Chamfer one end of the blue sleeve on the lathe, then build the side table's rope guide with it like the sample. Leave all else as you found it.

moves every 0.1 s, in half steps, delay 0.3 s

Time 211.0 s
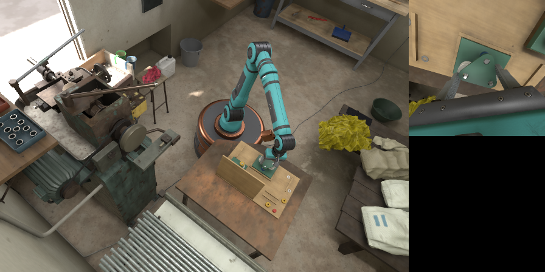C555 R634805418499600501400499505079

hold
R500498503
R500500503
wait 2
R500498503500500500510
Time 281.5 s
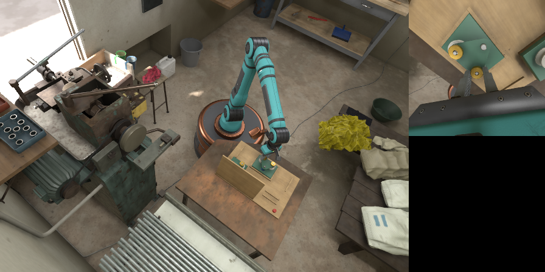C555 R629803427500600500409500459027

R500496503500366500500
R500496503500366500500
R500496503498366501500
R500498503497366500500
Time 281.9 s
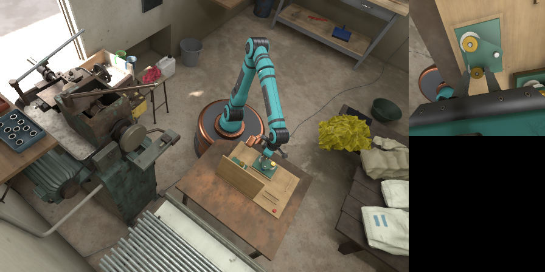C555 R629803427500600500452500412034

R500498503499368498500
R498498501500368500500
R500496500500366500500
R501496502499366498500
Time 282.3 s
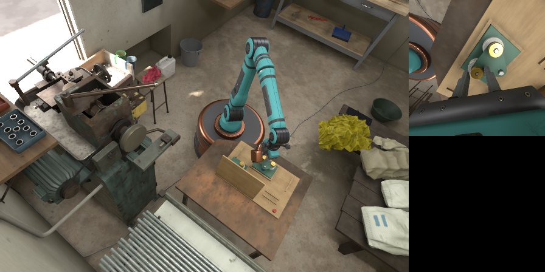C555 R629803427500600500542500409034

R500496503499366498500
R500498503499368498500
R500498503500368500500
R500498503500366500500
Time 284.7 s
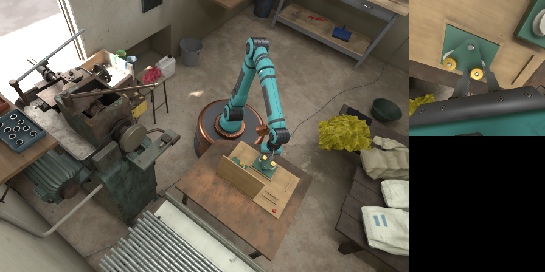C555 R629803427500600500400500504034

R500498503500590500500
R500498503500622500500
R500498503499632498500
R500498503499634498500
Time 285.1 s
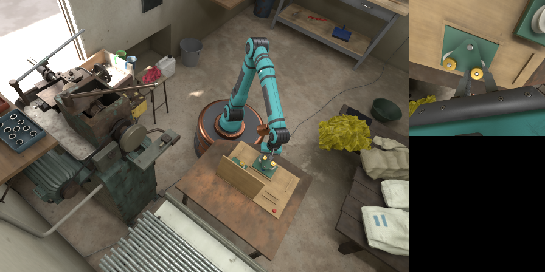C555 R629803427500600500402500519027

R500498503500634500500
R500498503500634500500
R500498503499634498500
R500498503499634498500
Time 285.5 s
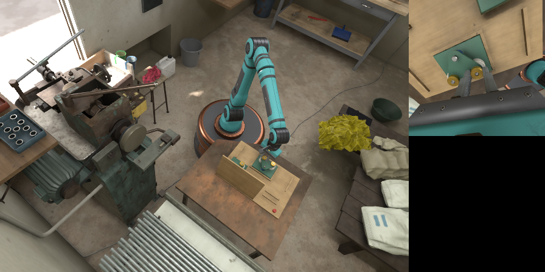C555 R629803427500600500438500578027

R500498503500634500500
R500498503500634500500
R500498503498632501500
R500498503498632501500
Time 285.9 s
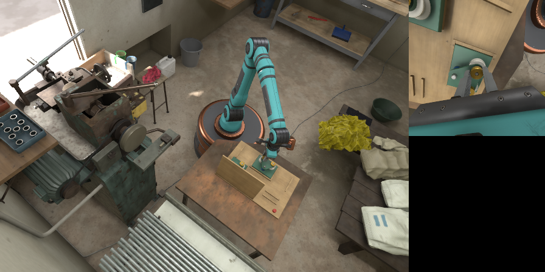C555 R629803427500600500517500599027

R500498503498634501500
R500498503500634500500
R500498503500634500500
R500498503498634501500
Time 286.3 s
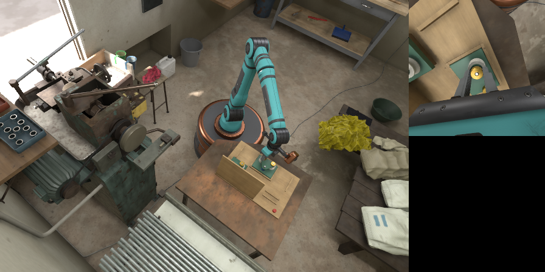C555 R629803427500600501589500545027

R500498503498634501500
R500498503500634500500
R500498503500634500500
R500498503500634500500
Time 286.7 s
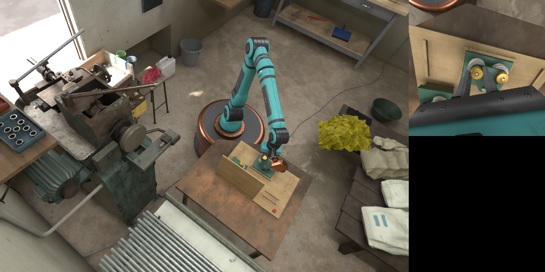C555 R629803427500600500597500474027

R500498503501632502500
R500498503501632502500
R500498503500634500500
R500498503500634500500
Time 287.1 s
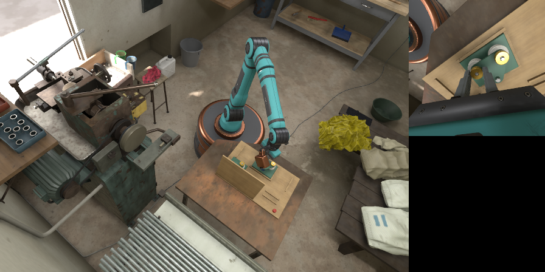C555 R629803427500600500546500411027

R500498503500634500500
R500498503502634499500
R500498503502626499500
R500498503500588500500
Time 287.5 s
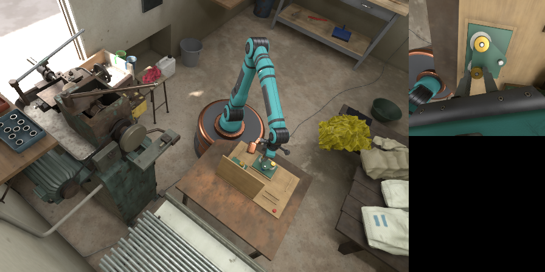C555 R629803427500600500465500406027

hold
hold
hold
hold
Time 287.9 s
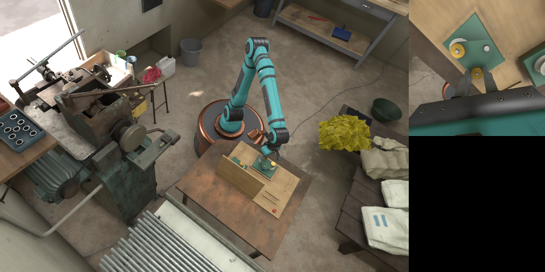C555 R629804427500600500411500455027

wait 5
R500498503500454500510
R500498503500408500507
R500498503500376500500
R498498501500368500500
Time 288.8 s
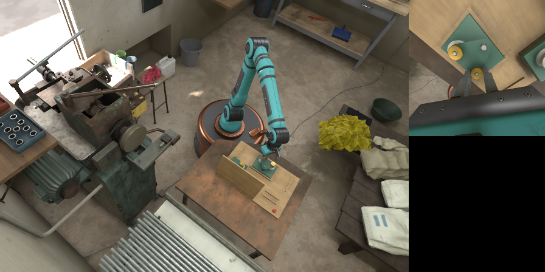C555 R629804427500600500409500459027

R498498501500366500500
R500498503500366500500
R500498503500366500500
R500496503498366501500
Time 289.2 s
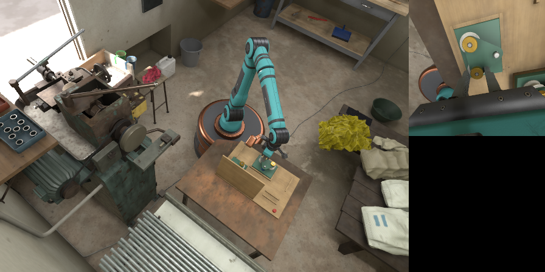C555 R629804427500600500451500413034

R500496503497366500500
R500496503499368498500
R500498503499368498500
R501498502500366500500
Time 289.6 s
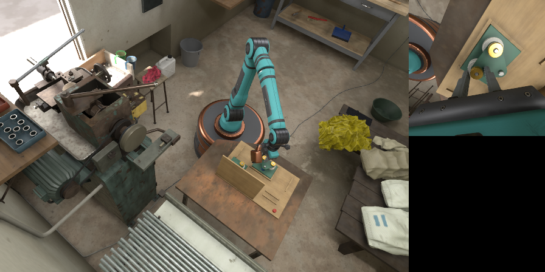C555 R628804427500600501532501405034

R500498503500366500500
R500498503500366500500
R500498503499368498500
R500496503499366498500
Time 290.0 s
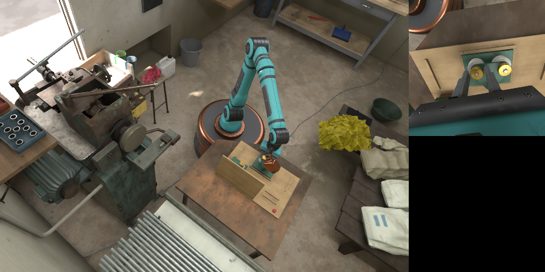C555 R629804427500600500595500470034

R500496503500366500500
R498498501500366500500
R498498501502368499500
R498498501502368499500
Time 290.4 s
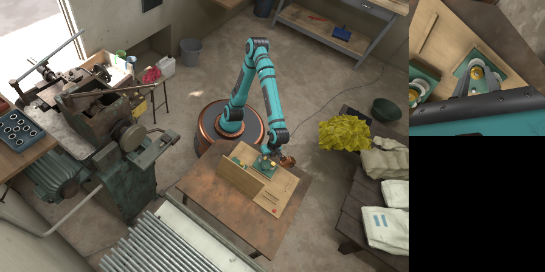C555 R629804427500600500591500541034

R500498503500366500500
R500498503500366500500
R500496503500366500500
R501496502500366500500
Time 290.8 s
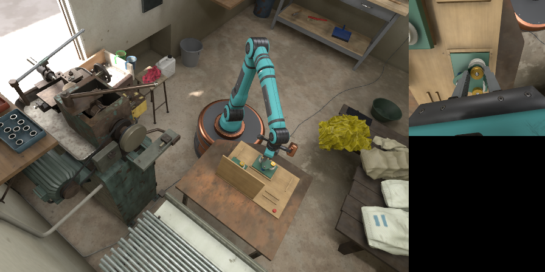C555 R628804427500600500521500598034

R501498502500366500500
R500498503501368502500
R500498503501368502500
R500498503500374500500
